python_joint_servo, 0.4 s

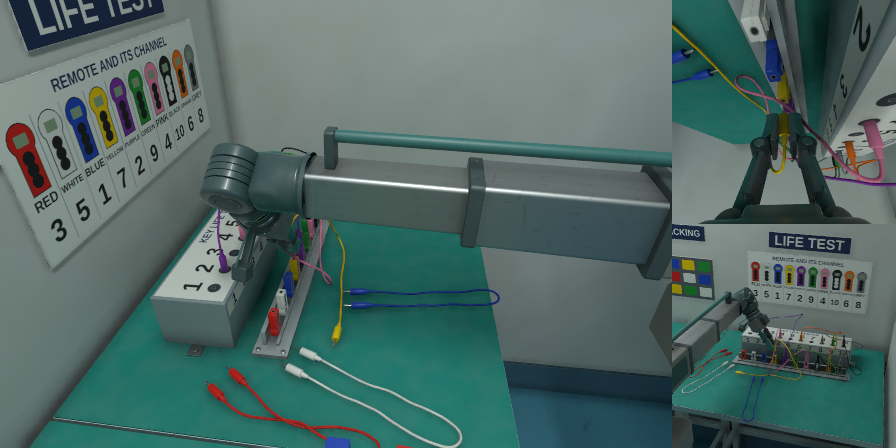R joints -86 91 167 167 -35 -95 94, 231 768 100, 57 -10 -82, 17 99 -1, 10. Torso joints 579. Base. Camera -385 571 538, 83 15 -53, 16 -99 -4
arm.servo_j([-1.505, 1.593, 0.167, 0.167, -0.610, -1.654, 1.641])
arm.gripper.move(0.010)
torso.move(0.579)
base.move(0.000, 0.000, 0.000)

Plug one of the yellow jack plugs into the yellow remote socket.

arm.servo_j([-1.508, 1.588, 0.167, 0.167, -0.610, -1.652, 1.647])
arm.gripper.move(0.000)
